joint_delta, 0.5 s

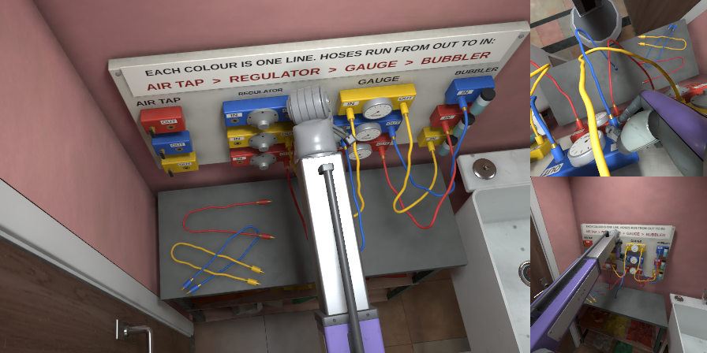R joints 5 104 247 -18 -97 -120, 772 -163 337, 29 -78 -56, -23 51 -83, 0, tips 26 42 119, 16 62 122, 7 33 70, -8 29 64, -17 31 56. Torso joints 686. Base. Camera 327 128 1277, 38 -9 -92, -24 -97 0

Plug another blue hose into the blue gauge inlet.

R500501507500500499500t495530481i507463483m500500500r500500499l501500502 B500500500
